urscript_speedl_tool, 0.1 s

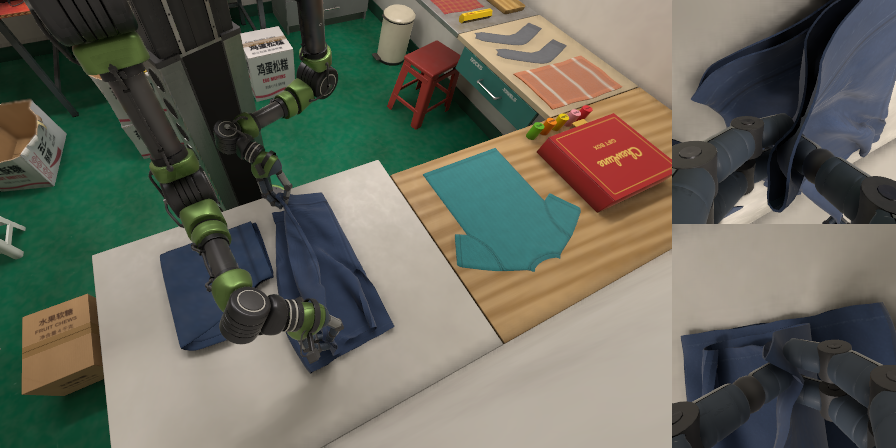R 19 745 127, 40 90 -16, -87 32 -38, 0, tips 0 -4 141, 12 8 144, -12 8 144. L -120 786 524, 39 74 -55, 88 -47 -2, 0, tips 0 6 146, 12 -3 147, -12 -6 148. Base. Camera 865, 4 87 50, 100 -5 0

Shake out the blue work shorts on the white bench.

speedl(in_tool([0.004, 0.057, 0.041, 0.15, -0.03, 0.01]), a=5) # right
rq_move(255) # right
set_thumb([0.000, 0.000, 0.000]) # right
set_index([0.000, 0.000, 0.000]) # right
set_middle([0.000, 0.000, 0.000]) # right
speedl(in_tool([0.004, -0.025, 0.018, 0.04, 0.07, 0.53]), a=5) # left
rq_move(255) # left
set_thumb([0.000, 0.000, 0.000]) # left
set_index([0.000, 0.000, 0.000]) # left
set_middle([0.000, 0.000, 0.000]) # left
set_base([0.000, 0.000, 0.00])
